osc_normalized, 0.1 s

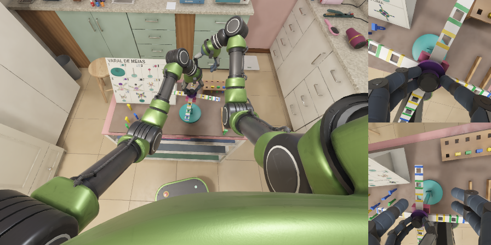R 676 -255 337, 9 13 -99, -29 -95 -15, 65, tips 0 -42 145, 12 41 147, -12 41 147. L 595 -170 262, 0 0 -100, -5 -100 0, 29, tips 0 24 145, 12 -21 146, -12 -23 147. Base. Camera 97 -16 934, 43 -9 -90, -22 -98 0

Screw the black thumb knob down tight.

[0.000, 0.000, 0.000, 0.000, 0.000, 0.000, -0.04, 0.000, 0.000, 0.000, 0.000, 0.000, 0.000, 0.000, 0.000, 0.000, 0.003, 0.005, 0.002, -0.002, 0.000, 0.218, 0.46, 0.000, 0.000, 0.000, 0.000, 0.000, 0.000, 0.000, 0.000, 0.000, 0.000, 0.000, 0.000]
